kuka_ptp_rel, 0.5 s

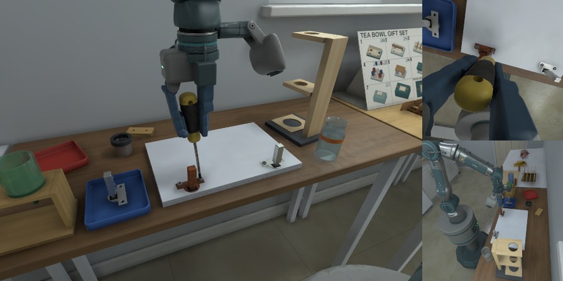R joints -4 7 120 0 53 -167, 441 28 156, -1 0 -100, -16 -99 0, 26. Torso joints 55. Base. Camera 88 210 378, 73 -43 -53, -50 -86 1

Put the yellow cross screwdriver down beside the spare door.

PTP_REL {A1 -0.08, A2 -0.64, A3 -0.69, A4 0.00, A5 1.34, A6 0.08}
GRIP(18.5)
